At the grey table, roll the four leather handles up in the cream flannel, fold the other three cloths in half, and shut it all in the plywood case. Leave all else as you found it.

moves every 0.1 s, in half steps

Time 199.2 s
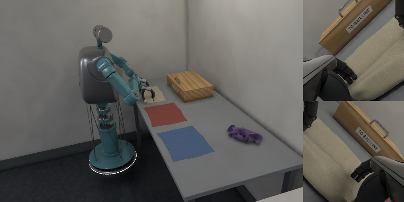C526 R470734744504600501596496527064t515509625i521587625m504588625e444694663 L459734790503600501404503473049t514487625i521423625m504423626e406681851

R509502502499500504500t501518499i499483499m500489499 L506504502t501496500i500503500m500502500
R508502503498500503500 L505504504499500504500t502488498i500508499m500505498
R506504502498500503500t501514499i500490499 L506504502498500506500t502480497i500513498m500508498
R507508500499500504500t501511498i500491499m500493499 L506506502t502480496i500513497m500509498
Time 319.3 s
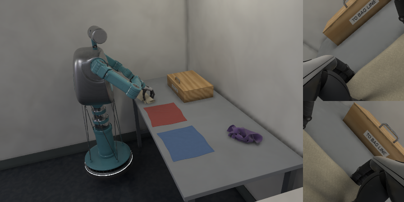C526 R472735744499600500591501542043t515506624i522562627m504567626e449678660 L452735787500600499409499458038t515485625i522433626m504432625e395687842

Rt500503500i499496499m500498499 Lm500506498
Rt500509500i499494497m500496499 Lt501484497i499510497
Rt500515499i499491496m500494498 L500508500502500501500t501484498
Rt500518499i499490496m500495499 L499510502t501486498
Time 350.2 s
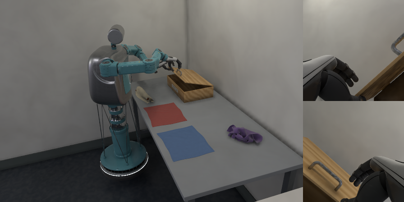C526 R535676754527596506594472521040t515519624i521574625m505574626e482638674 L530691811576561522441579483034t515478624i521429625m504429625e447656858

hold
hold
Lt500496499
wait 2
R494502485500502503500 L503492500499500502500
R486506469 L507482500
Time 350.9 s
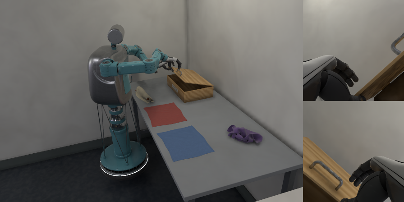C526 R534676753527596505594473521040t515519624i521574625m505574626e482639673 L530690811576561522441579483033t515477624i521429625m504429625e447656858

R479510454499506504500 L510474503500500503500
R475512446499508504500 L513470502500500503500
R475514444499508504500 L518464503
R478518443498508506500e496502452 L519460504499502502500
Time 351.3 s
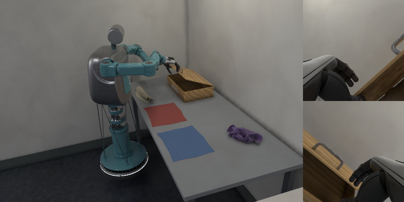C526 R529679743524597504596475516040t515519624i521574625m505574626e481641664 L532684811575563522440578483033t515477624i521429625m504429625e447653858

R479522444498508506500 L522456507499500504500t501496500
R479524444498510506500 L525454506499500504500
R479528444498510506500 L531452508
R480528447499510504500 L534450511499500502500
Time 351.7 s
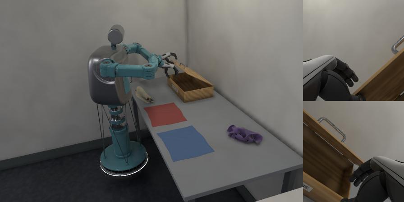C526 R524684731521598502597479510040t515519624i521574625m505574626e480643654 L538675813573565521438576483032t515476625i521429625m504429625e447650859

R480530450501510506500 L539450512499500504500
R482532451501508506500e488510463 L542450511499500504500e514482498
R484530458499508504500 L546454512499500504500
R485530464499508504500 L549458514498500506500t500498499
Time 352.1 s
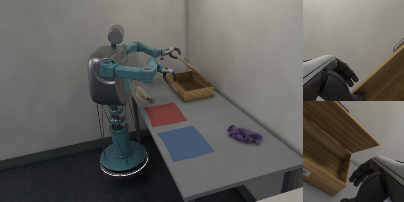C526 R520690720518598501598482504040t515519624i521574625m505574626e477646646 L547664815571567521435574482031t515476625i521429625m504429625e450647858

R486530469499506504500 L551462516497500508500
R488528473499506504500 L554464515497500508500
R488526476499506504500 L556468515497500508500t500499500
R488526479499506504500 L558474516498500509500
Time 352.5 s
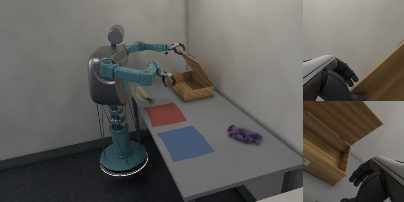C526 R517696714515599500599485499040t515519624i521574625m505574626e475649642 L558657818567572519431570480031t516475624i521429625m504429625e456646856

R489524482499506504500 L560476517498500509500
R489522484499506504500 L560480517497500508500t500499500
R490522487499506504500 L562484517497500508500
R491518488500506503500 L561486516497500508500t499500500
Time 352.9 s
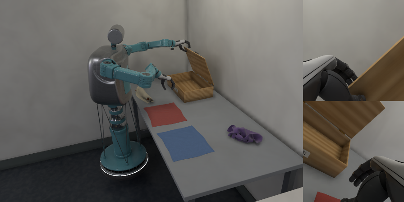C526 R515701711512599499599488495040t515519624i521574625m505574626e474652640 L570653822562577517426564479031t515476624i521429625m504429625e464646851

R493514490500504503500 L548490513498500506500
R495510494500502503500 L530492507499500504500
R497506498 L515496504
Lt500501500
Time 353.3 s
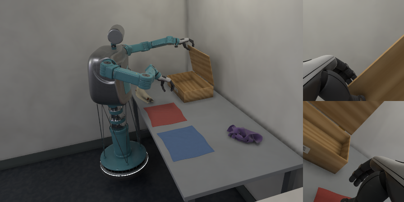C526 R514704709510599499599490493040t515519624i521574625m505574626e473653639 L578651824559579517424561478032t515476624i521429625m504429625e469646847

hold
hold
L508502503
L520504507500500503500e512492491
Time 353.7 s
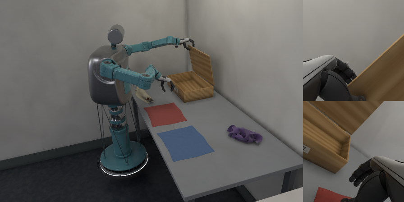C526 R514704709510599499599490493040t515519624i521574625m505574626e473653639 L579651824559579517424561478033t515477624i521429625m504429625e469646847

L531504508499500504500
L536502509498500506500t501499500
L537504510498500506500
L537502510499500504500
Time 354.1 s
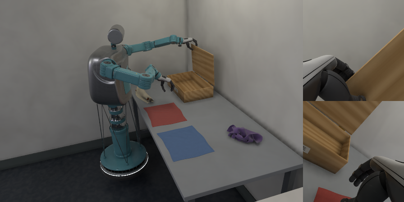C526 R514704709510599499599490493040t515519624i521574625m505574626e473653639 L586652826555582516421557478032t515477624i521429625m504429625e474644843

L528502509499500504500
L519502504
hold
L502500501
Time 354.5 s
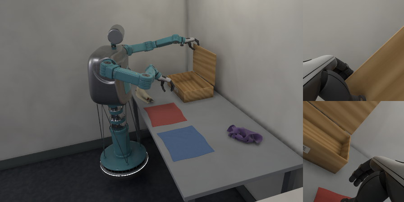C526 R514704709510599499599490493040t515519624i521574625m505574626e473653639 L590653827554583516420556478032t515476624i521429625m504429625e477644839

hold
hold
hold
hold
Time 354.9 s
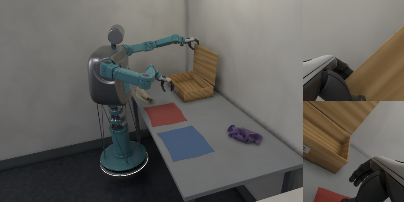C526 R514704709510599499599490493040t515519624i521574625m505574626e473653639 L590653827554583516420556478032t515476624i521429625m504429625e477644839

L504500501
L509502502499500502500
L510502503
L510502503499500502500
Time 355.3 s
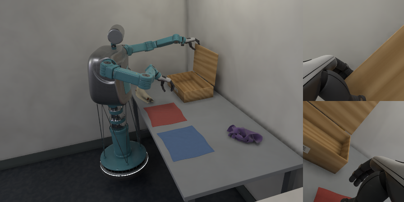C526 R514704709510599499599490493040t515519624i521574625m505574626e473653639 L591653828553583515420555477032t515476624i521429625m504429625e478644838

L512500504
L512500504500500503500
L512502504
L512502501
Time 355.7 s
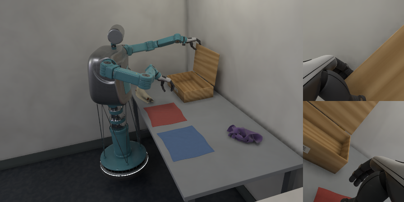C526 R514704709510599499599490493040t515519624i521574625m505574626e473653639 L594653828552584515419554477032t515476624i521429625m504429625e480643836

L510502503499500502500
L510502503
L510504503499500502500
L510504503i500501500
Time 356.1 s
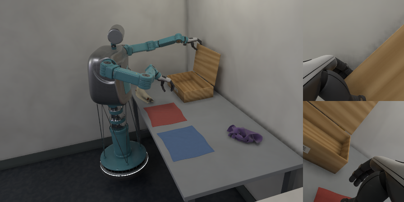C526 R514704709510599499599490493040t515519624i521574625m505574626e473653639 L596654829551585514418553477032t515476624i521429625m504429625e482642834

L512502504500500503500
L512502504i500501501
L510502503
L510504503499500502500
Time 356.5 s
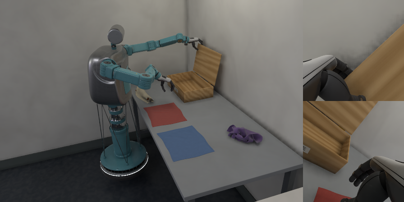C526 R514704709510599499599490493040t515519624i521574625m505574626e473653639 L598655830549586514417551477032t515476624i521429626m504429625e484642831

L510504503
L510502503
L510502503i500500499
L509502502499500502500
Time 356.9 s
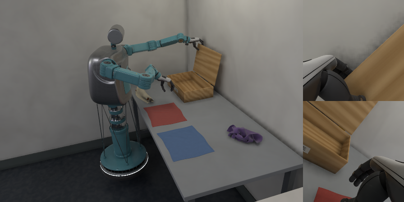C526 R513703709510599499599490493040t515519624i521574625m505574626e473653639 L600655830549586514417551477031t515477624i521430625m504432624e486641828

L500500500500500500500
Lm500497501
Lm500497501
L500502500m500497501
Lm500497501
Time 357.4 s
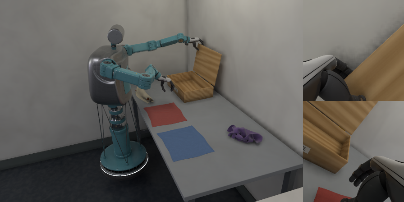C526 R514704709510599499599490493040t515519624i521574625m505574626e473653639 L600655830549586514417551477031t515476624i521430625m504430625e485641828

hold
Lm500497501
L500494500500500503500
L498484499
L498472499
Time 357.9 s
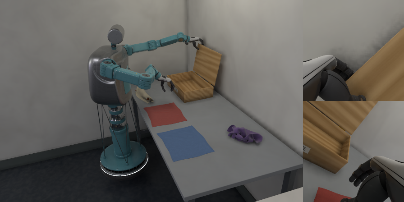C526 R514704709510599499599490493040t515519624i521574625m505574626e473653639 L600653830548586514417550477032t515476624i521430625m504429626e486640828

L496464499
L496462499m501498500
L496464499m500500499
L497472500m500502499
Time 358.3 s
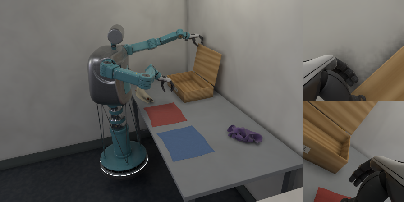C526 R514704709510599499599490493040t515519624i521574625m505574626e473653639 L599645830548586514417550477033t515476624i521430625m504428625e486637828

L498480499
L498490499
hold
hold
hold
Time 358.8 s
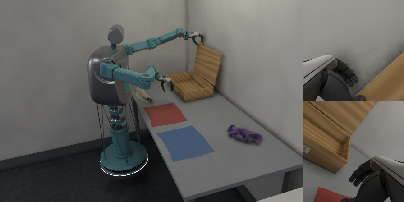C526 R514704709510599499599490493040t515519624i521574625m505574626e473653639 L599643830548586514417550477032t515476624i521430625m504430625e486636828

R497502498t500495500i500505500m500505500 L478496493499500502500t500506500i500494500m500495500
R494504495t500490500i500510500m500510500 L452494484499500504500t500511500i500489500m500489500
R489504494500498503500 L428500476497500508500t500514500i500487500m500487500
R488506493i500506500 L417512468497502510500
